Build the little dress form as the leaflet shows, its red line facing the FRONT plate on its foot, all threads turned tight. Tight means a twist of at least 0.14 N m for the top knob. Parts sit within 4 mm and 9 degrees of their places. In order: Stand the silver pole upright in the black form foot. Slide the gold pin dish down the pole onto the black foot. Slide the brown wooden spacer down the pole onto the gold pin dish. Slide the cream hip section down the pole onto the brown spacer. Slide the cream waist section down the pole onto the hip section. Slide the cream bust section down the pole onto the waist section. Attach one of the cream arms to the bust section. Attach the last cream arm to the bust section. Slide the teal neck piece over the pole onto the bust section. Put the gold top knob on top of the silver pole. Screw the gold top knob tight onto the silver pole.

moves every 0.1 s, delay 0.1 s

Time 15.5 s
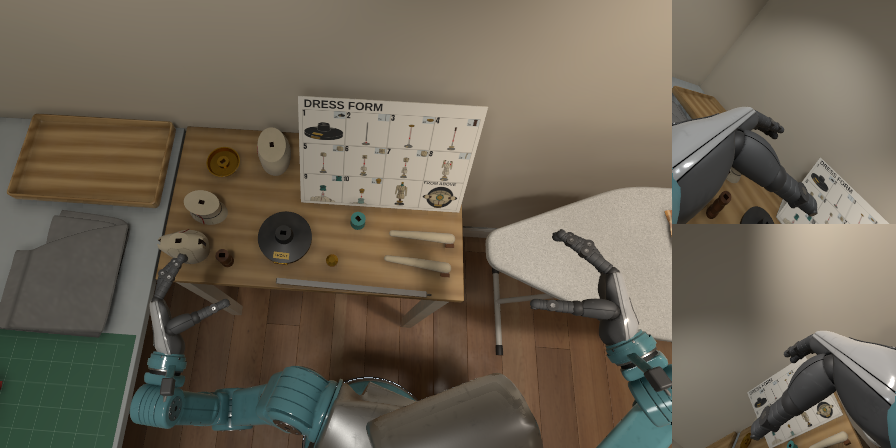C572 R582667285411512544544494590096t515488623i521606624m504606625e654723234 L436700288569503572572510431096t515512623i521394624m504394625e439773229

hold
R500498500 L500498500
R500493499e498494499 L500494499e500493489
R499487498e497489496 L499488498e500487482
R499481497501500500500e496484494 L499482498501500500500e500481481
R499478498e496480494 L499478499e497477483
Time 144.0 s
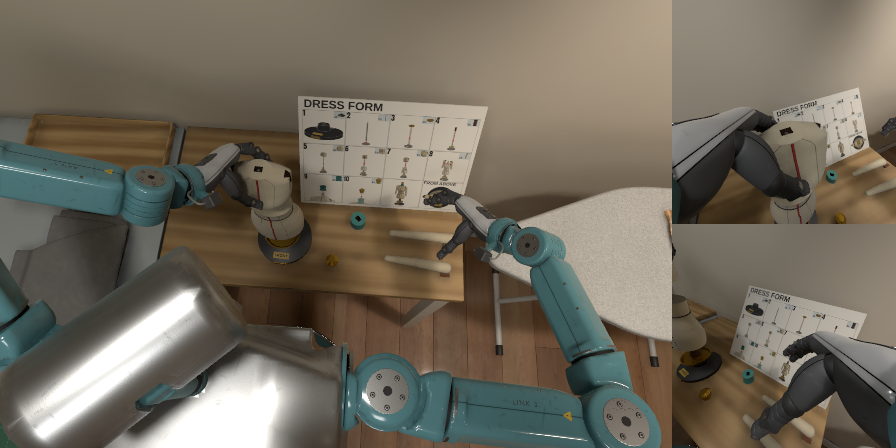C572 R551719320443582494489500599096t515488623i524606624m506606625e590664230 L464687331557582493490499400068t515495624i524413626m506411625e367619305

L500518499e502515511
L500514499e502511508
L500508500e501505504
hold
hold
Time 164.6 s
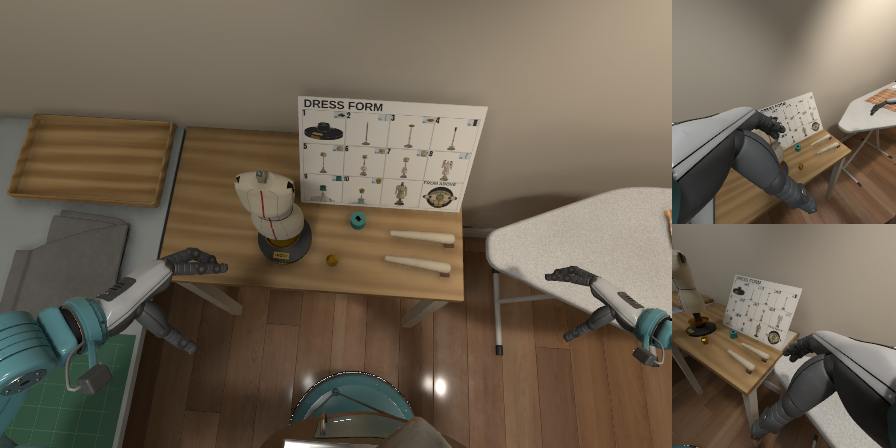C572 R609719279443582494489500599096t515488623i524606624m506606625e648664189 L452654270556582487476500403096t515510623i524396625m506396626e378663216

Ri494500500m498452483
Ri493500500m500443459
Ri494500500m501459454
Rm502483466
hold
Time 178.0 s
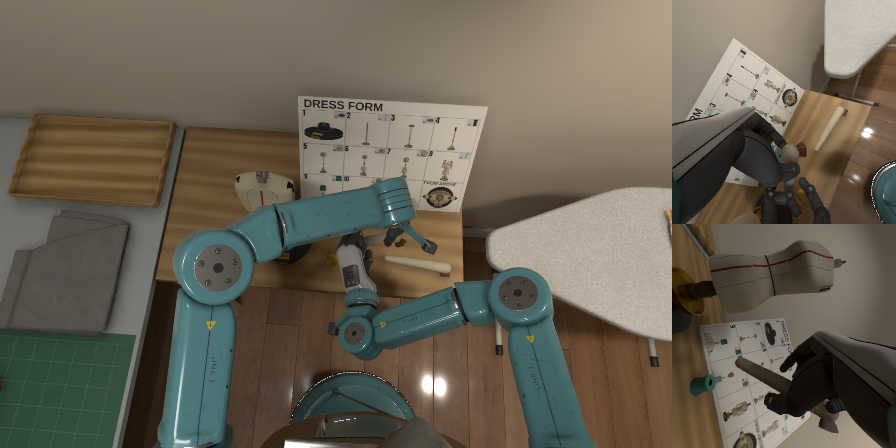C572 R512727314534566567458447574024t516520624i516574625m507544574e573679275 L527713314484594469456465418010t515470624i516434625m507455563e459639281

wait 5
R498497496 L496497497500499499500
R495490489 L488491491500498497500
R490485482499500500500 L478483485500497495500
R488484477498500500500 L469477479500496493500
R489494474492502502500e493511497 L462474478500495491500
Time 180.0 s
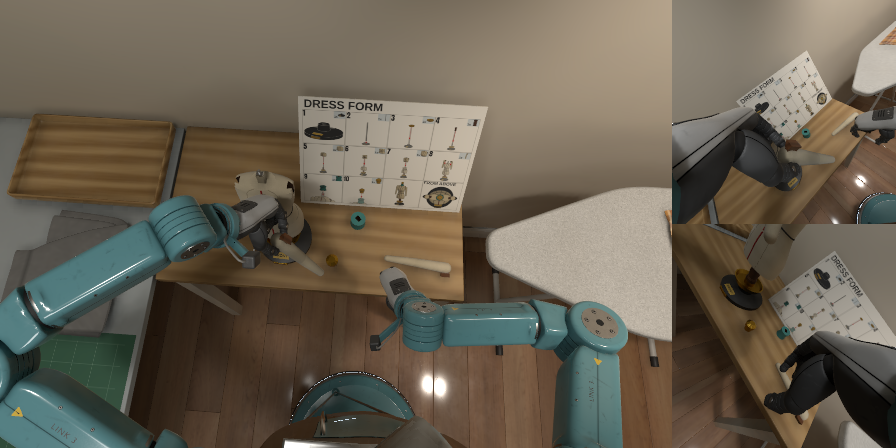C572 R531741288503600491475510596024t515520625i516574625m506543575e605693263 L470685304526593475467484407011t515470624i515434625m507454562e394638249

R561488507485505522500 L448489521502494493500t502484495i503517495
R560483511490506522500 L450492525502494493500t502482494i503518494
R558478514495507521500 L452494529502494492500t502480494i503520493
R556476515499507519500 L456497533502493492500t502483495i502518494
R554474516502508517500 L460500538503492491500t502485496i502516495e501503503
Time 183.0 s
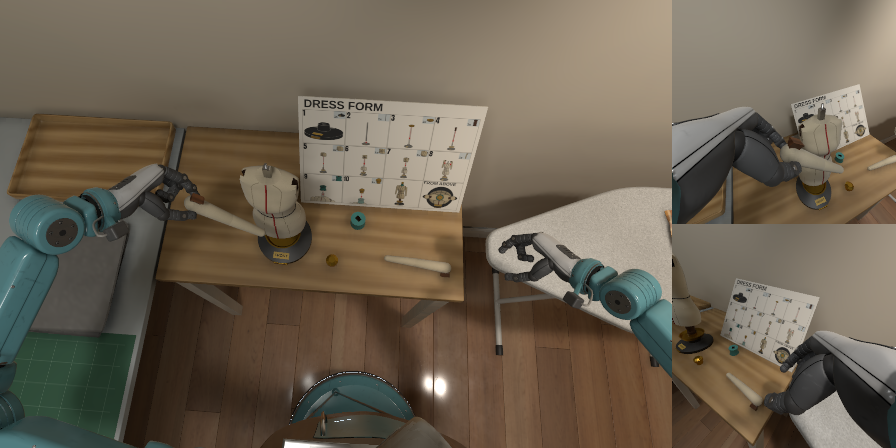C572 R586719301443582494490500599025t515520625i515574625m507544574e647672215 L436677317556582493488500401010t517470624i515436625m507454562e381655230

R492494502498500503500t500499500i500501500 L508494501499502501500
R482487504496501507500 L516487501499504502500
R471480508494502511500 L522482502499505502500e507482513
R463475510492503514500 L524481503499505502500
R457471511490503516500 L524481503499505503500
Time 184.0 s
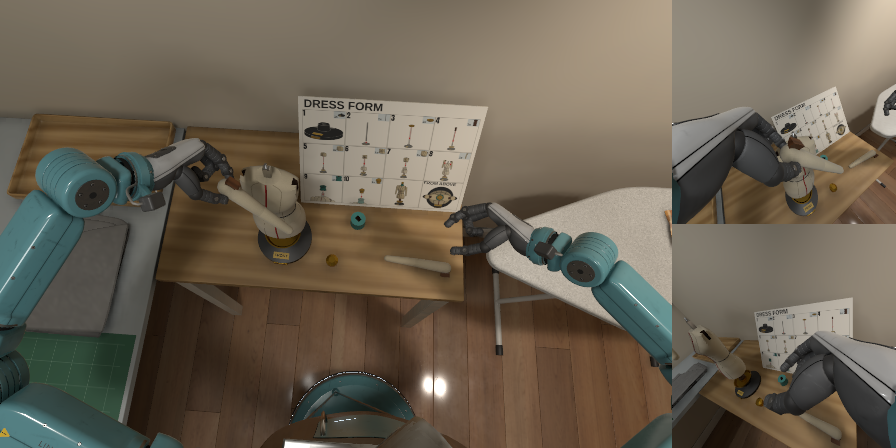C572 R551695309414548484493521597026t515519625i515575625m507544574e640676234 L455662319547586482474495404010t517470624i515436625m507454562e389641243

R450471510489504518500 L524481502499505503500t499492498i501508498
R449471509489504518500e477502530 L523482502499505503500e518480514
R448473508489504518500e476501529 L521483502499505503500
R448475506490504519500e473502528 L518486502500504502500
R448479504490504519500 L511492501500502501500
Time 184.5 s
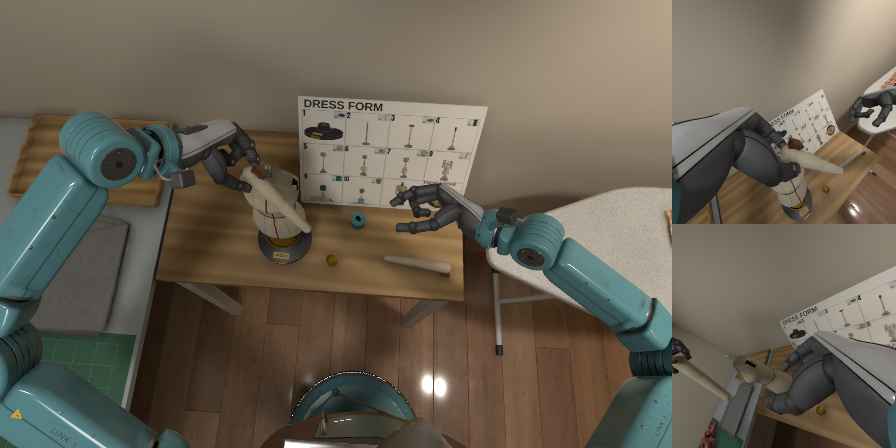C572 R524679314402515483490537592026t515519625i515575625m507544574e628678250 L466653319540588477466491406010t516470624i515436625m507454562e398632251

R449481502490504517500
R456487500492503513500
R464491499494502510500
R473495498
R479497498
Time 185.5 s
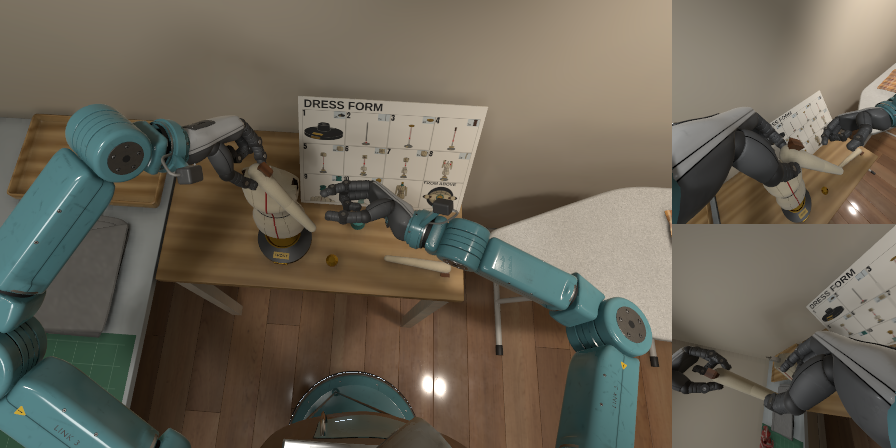C572 R497670314401488488484547587026t515519625i515575625m507544574e609684264 L468652320540589476465491407010t516470624i515436625m507454562e400630252

R484498497501503500500
R479498497502503500500
R479498497
R481498497501501499500e482503507
R483498498500501499500t500504500i500497500e484501506
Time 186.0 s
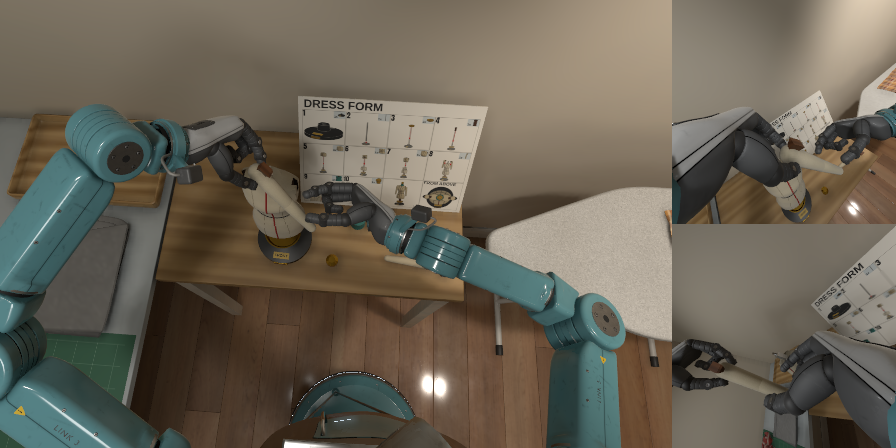C572 R488669313401488491487545588026t515519625i515575625m507544574e601688266 L468652320540589476465491407010t516470624i515436625m507454562e400630252

R484498499t500510500i500491500e485501505
R486498499500501500500t500506500i500488500e487502504 Lt499492498
R491499499t500506500i500494500
Ri500497500
Rt501507499i501495499
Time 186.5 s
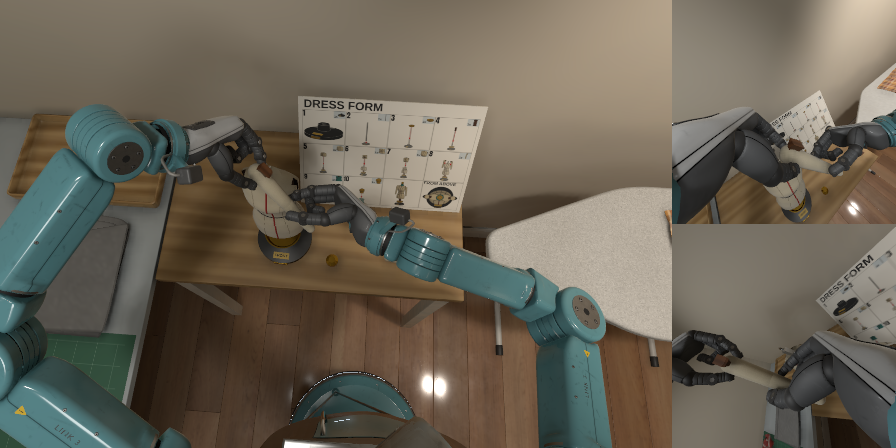C572 R481668312401489493489545589013t515526625i515566626m507544574e594689269 L468652320540589476465491407010t515470624i515436625m507454562e400630252

Rt500503500i500497500
Rt500505500i500495500
Rt500501500i499500500
Rt501507498i501493498m500500499
Rt501514495i502487495m500500497
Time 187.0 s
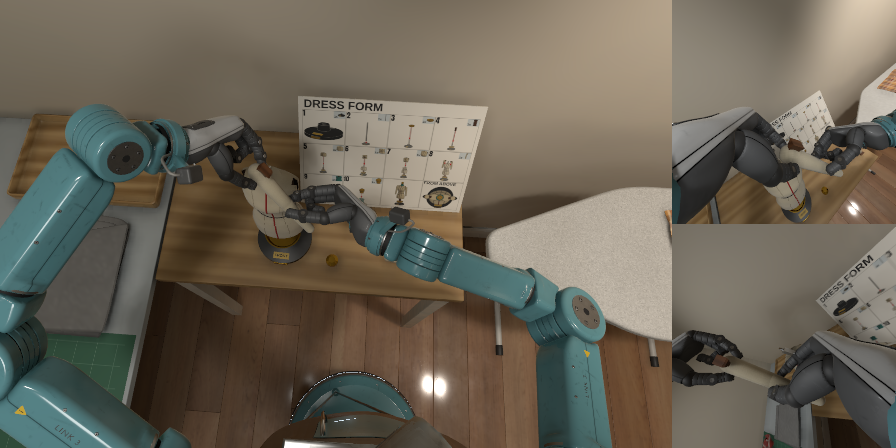C572 R481668313401489493489545589008t515531625i515563626m507544574e594689269 L468652320540589476465491407010t514470624i515436625m507454562e400630252

Rt502517494i503483494
Rm500500497
Rt501517494i503483494m500500497
Rm500500497
Rm500500497
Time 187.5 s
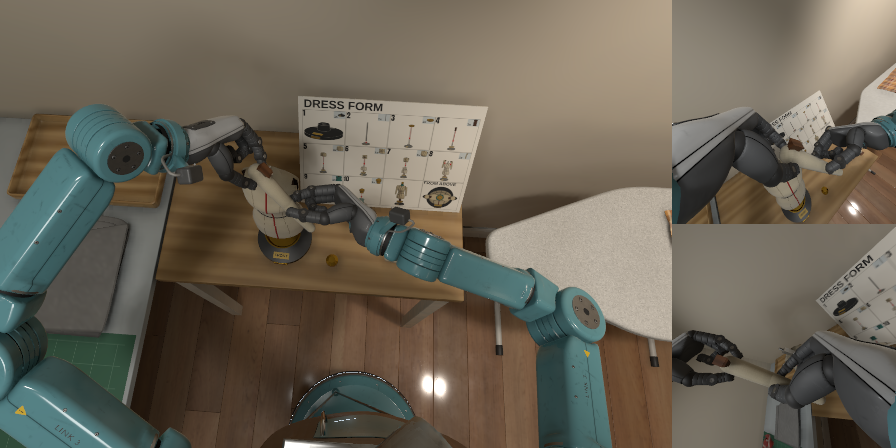C572 R481668313401489493489545589005t515533624i516561625m507544570e594689269 L468652320540589476465491407010t514470624i515436625m507454562e400630252

Rm500500497
hold
Rm500500497 Lt501496499i501504499
Lt500499500i500501500
Rm500500497 Lt500501500i500499500
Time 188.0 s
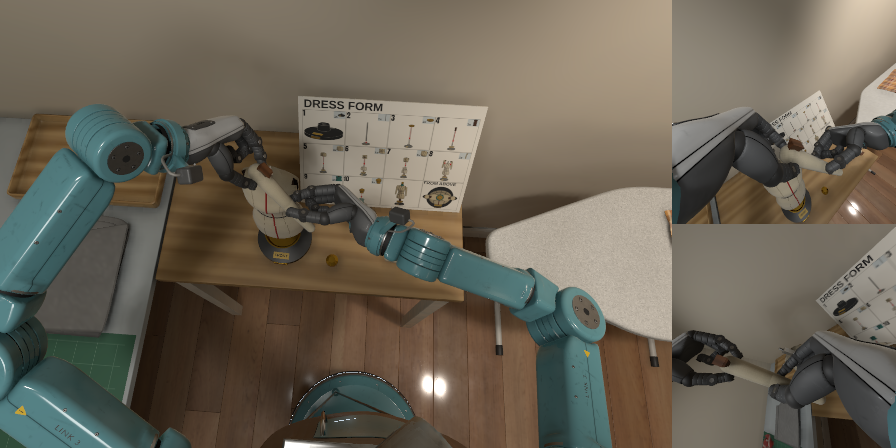C572 R481668313401489493489545589005t515533624i516561625m507544565e594689269 L468652320540589476465491407011t515470624i515435625m507454562e400630252

Lt500502500i500498500
Lt500502500i500498500
Lt500503500i500497500
Lt500509500i500491500m500501504
Lt500511500i500490500m500501506
hold
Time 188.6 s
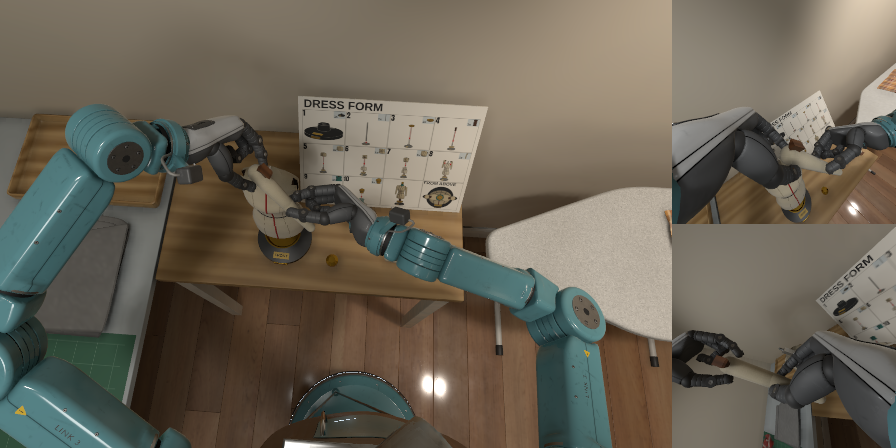C572 R481668313401489493489545589005t515533624i516561625m507544563e594689269 L468652320540589476465491407018t514475624i515430625m507455563e400630252

Li500496500m500500506
Lm500500505
Lt501501500m500501505
L499500501499500498500
L498499501497500495500
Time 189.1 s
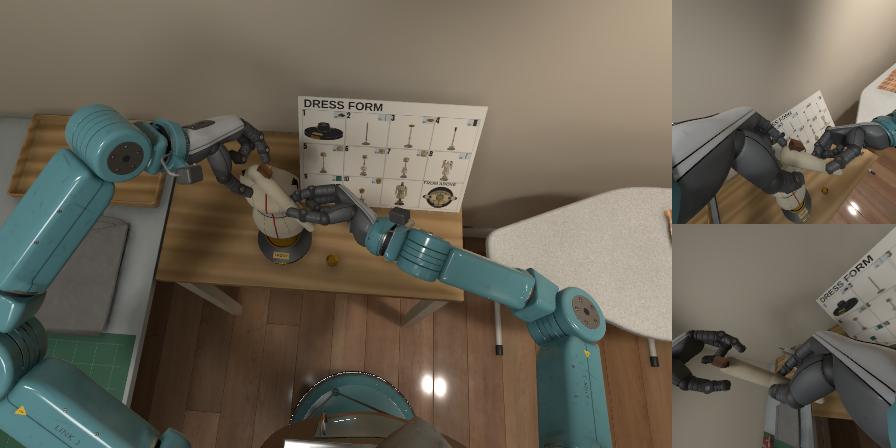C572 R481668313401489493489545589005t515533624i516561625m507544563e594689269 L468652320540589476465491407030t515484624i515422625m507456572e400630252

L495499502495499490500m500500501
L493498503494498486500
L492498503493498483500
L492498503492497481500
L492500503491497480500
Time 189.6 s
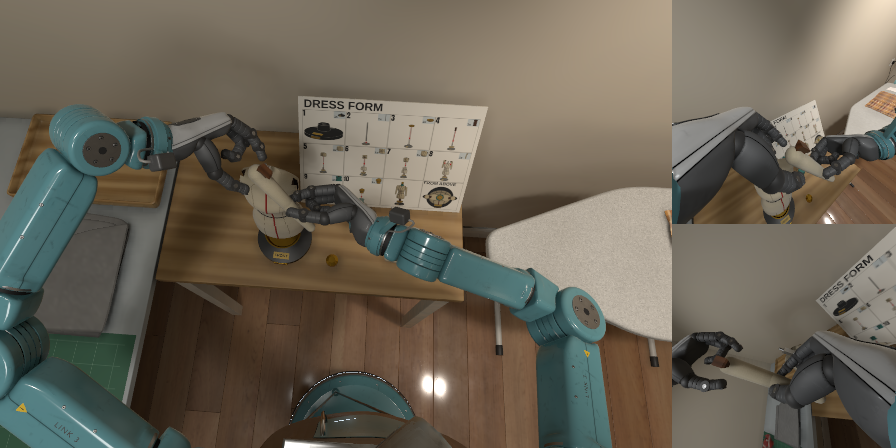C572 R481668313401489493489545589005t515533624i516561625m507544563e594689269 L466650320556577470465489407030t515484624i515422625m507456574e397635252

L491501504491497480500
L492502504491498480500
L492503503491498481500
L492504502492498482500e492523497
L492504502492497482500e492525497
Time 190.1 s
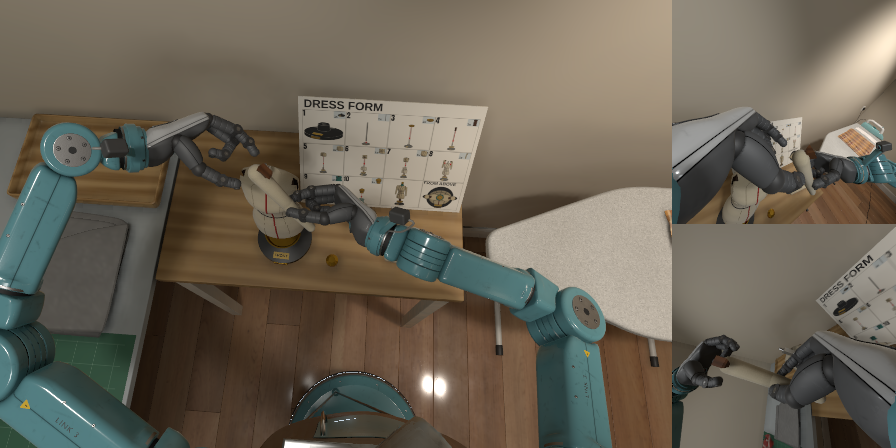C572 R481668313401489493489545589005t515533624i516561625m507544563e594689269 L463650322580547463465486407030t515484624i515422625m507456574e393645252

Rt503516495m500501499 L493504502493498485500e494521499
L495503502495499489500e498515498
L498502501497499493500e498509499
hold
L500500500
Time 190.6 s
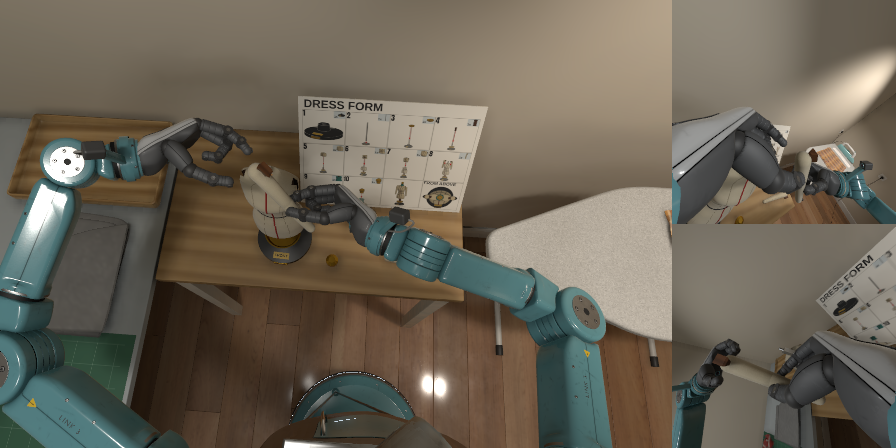C572 R481668313401489493489545589005t516533624i516561625m507545562e594689269 L460650323590522462465485408030t515484624i515422625m507456574e390655251

hold
hold
L505502498499500500500
L511503497498500500500
L514504495e501507502
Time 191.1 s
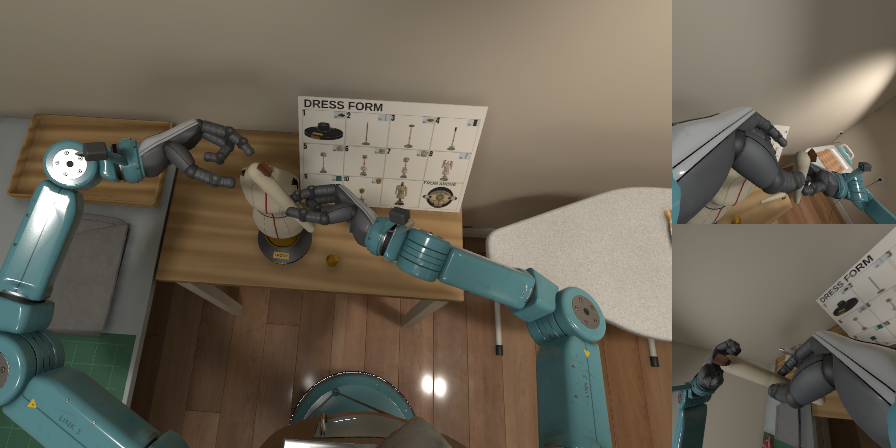C572 R481668313401489493489545589005t516533624i516561625m507545562e594689269 L462651322590521462465484408030t515484624i515422625m507456574e390655251

L514503495t500497500i500502500e500508502
L513503494t500492500i500508500e499507499
L511503495t500488500i500511500e499505499
L507501497t500498500i500501500
Lt500492499i501507499m500500498
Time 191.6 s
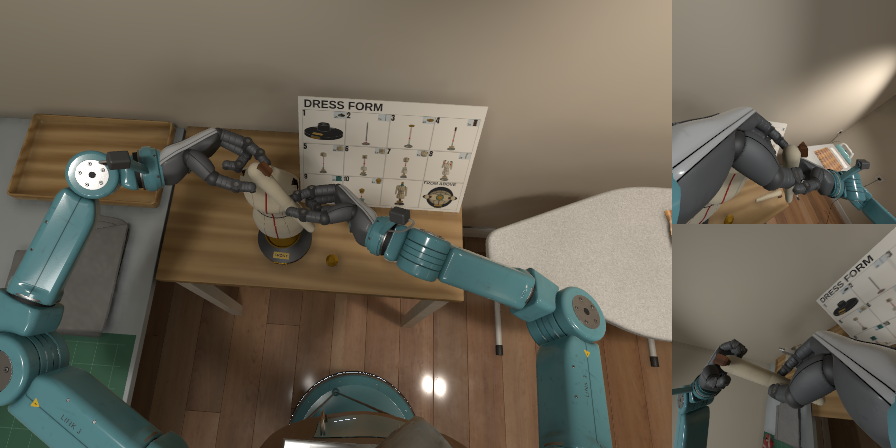C572 R481668313401489493489545589005t516533624i516561625m507545562e594689269 L468652320590521462465483408018t515476624i515430625m507456574e390658251

Lt500499500i500503500m499500500
Lt500497500i500503500
Rt501516495 Lt500498501i500502501m500500501
Lt500497500i500503500
Lt500496500i500504500
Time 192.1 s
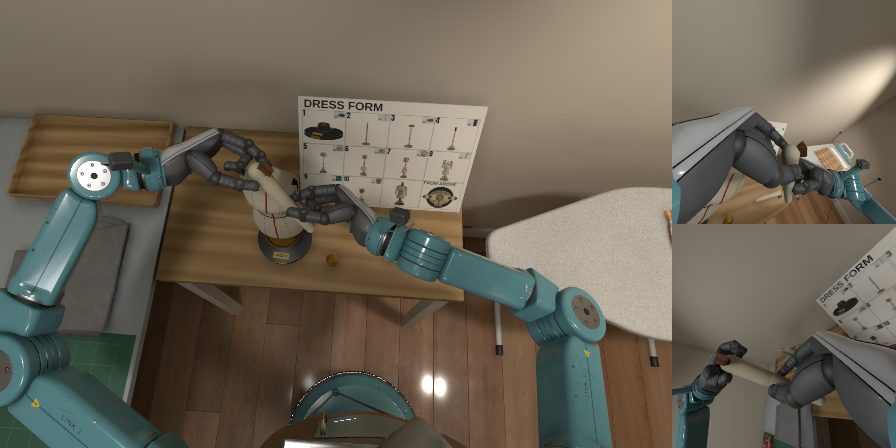C572 R481668313401489493489545589005t516533624i516561625m507545562e594689269 L469652320590521462465483408014t515473624i515433625m506457574e390658251

Lt500496499
Lt500489497i501511497m500500498
Lt502481494i503518494m500500497
Lt502480494i503520493m500500497
Lt502480493i503520493m500500497
Lm500500497
Lm500500497
Lt502480494m500500497
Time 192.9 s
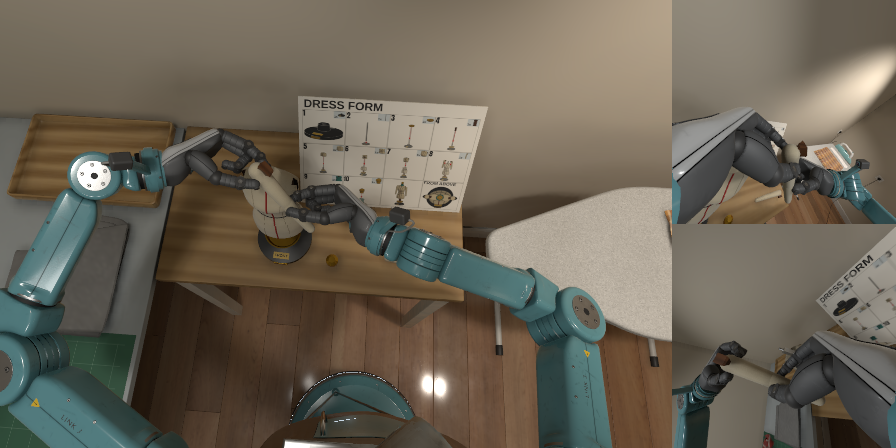C572 R481668313401489493489545589005t516533624i516561625m507545562e594689269 L469652320590521462465483408010t515470624i515435625m507456570e390658251

hold
Lm500500497
Rt500508498i501491498
Rt500499500i500499500 Lm500500497
Ri500501500
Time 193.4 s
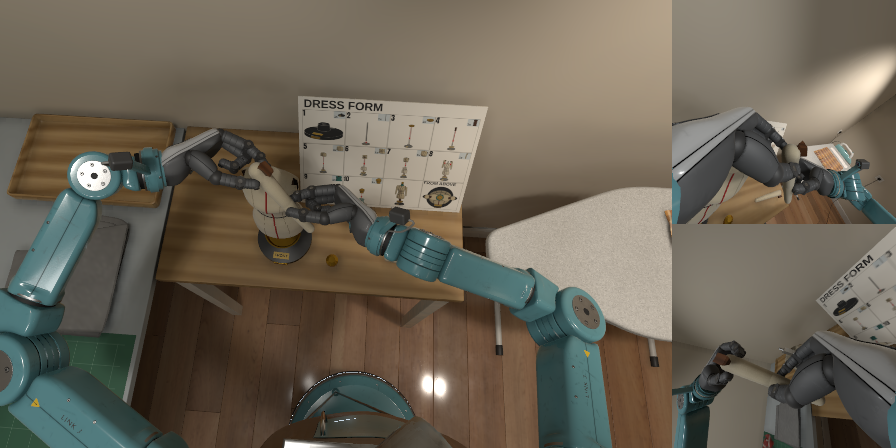C572 R481668313401489493489545589006t516532624i515561625m507545562e594689269 L469652320590521462465483408010t515471624i515435625m507456565e390658251

Rt500498500i500501500
Rt500498500i500502500 Lm500499499
Rt500498500i500502500
Rt500491500i500509500m500499504
Rt500490500i500510500m500499506
Rm499500507
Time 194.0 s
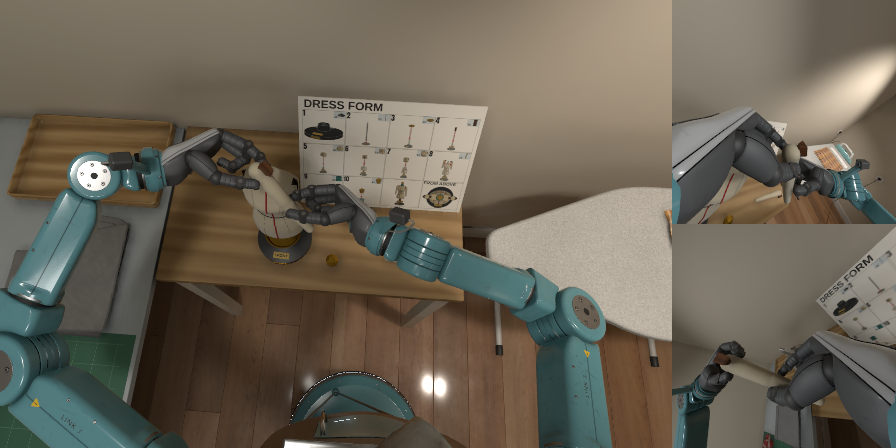C572 R481668313401489493489545589013t516528624i515566625m507545563e594689269 L469652320590521462465483408011t515471624i515435625m507455563e390658251

Rm499500506
Rm499500506
Rm500499505
hold
hold
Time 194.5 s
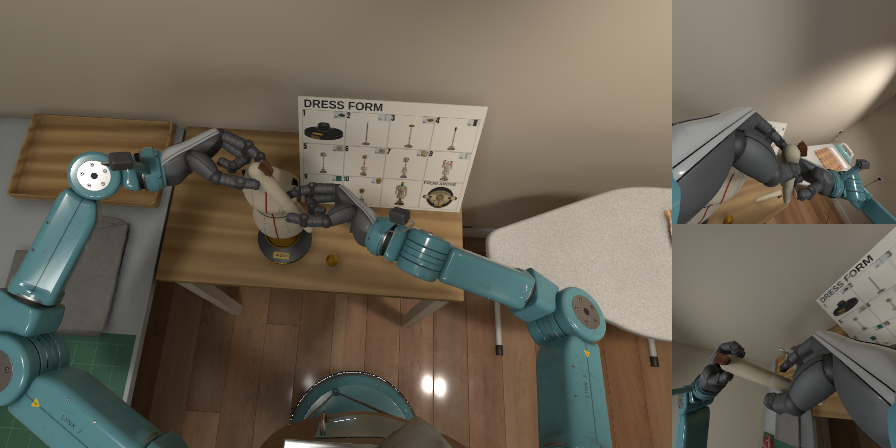C572 R481668313401489493489545589024t516520624i515574625m506544573e594689269 L469652320590521462465483408011t515471624i515435625m507455563e390658251

hold
hold
R506501500
R517502501
R527503502
R534503502501499499500
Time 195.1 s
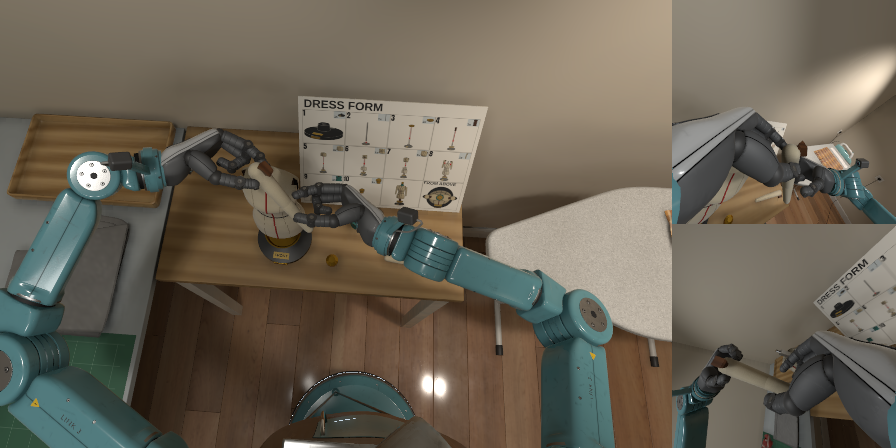C572 R486669313401489493489545589024t516519624i515574625m506543574e597689268 L468652320590521462465483408011t515471624i515435625m507455563e390658251

R540501502503498495500e538479489 L494501499501500502500
R547498501506497489500e545465486 L483502499502500505500
R555495499509496484500e547458481 L470504500504499509500
R559492496510496481500 L459508502506498513500
R561489494510496480500 L454513506508498516500
